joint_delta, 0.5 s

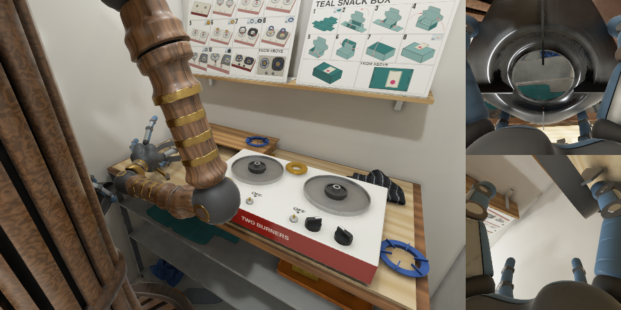R joints -69 -25 9 104 -96 -62 14, 513 -36 934, 100 0 7, 0 100 0, 195, tips 0 -110 179, 110 0 179, 0 110 178, -110 0 179. L joints -5 -49 -6 138 0 -81 -71, 219 166 805, 14 -10 -98, -17 98 -12, 195, tips 0 126 167, 127 0 167, 0 -127 168, -127 0 167. Torso joints 476. Base. Camera -374 -473 1362, 88 11 -47, 12 -99 -1

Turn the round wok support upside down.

R531501508563643552371500t500500501i496500502m500500500r501500499 L500500500501500499500500t494459511i433499513m501565513r563499512 B500500500
